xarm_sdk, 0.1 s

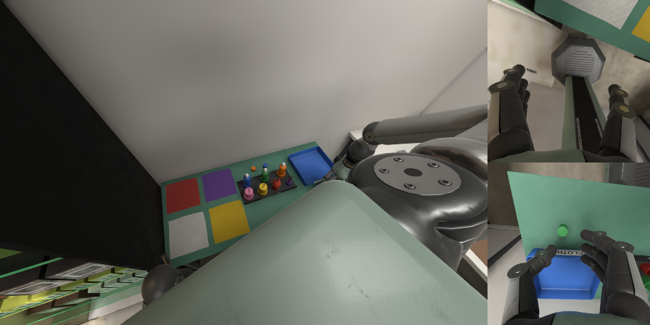R 207 -616 87, 1 0 -100, 10 100 0, 38, tips 0 -28 145, 23 27 146, 0 27 146, -23 27 146. L 211 105 102, 0 0 -100, 0 -100 0, 126, tips 0 76 145, 23 -74 147, 0 -74 147, -23 -74 147. Base. Camera 106 -47 806, 48 -32 -82, -55 -83 -1
right.set_servo_cartesian([207.3, -615.8, 87.3, 179.7, 0.3, 174.4])
right.set_gripper_position(256)
right.move_thumb(0.0, -28.5, 144.9)
right.move_index(23.0, 26.8, 146.5)
right.move_middle(0.0, 27.2, 146.3)
right.move_ring(-23.0, 26.8, 146.5)
left.set_servo_cartesian([210.6, 105.4, 101.9, -179.8, -0.1, 0.0])
left.set_gripper_position(850)
left.move_thumb(0.0, 75.8, 144.9)
left.move_index(23.0, -74.1, 146.5)
left.move_middle(0.0, -74.1, 146.5)
left.move_ring(-23.0, -74.1, 146.5)
base.move(0.0, 0.0, 0.0)

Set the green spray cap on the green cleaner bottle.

right.set_servo_cartesian([200.5, -624.7, 66.1, 179.9, 0.3, 174.4])
right.set_gripper_position(257)
right.move_thumb(0.0, -28.5, 144.8)
right.move_index(23.0, 26.9, 146.4)
right.move_middle(0.0, 27.3, 146.2)
right.move_ring(-23.0, 26.9, 146.4)
left.set_servo_cartesian([210.8, 105.4, 101.9, -179.9, 0.0, 0.0])
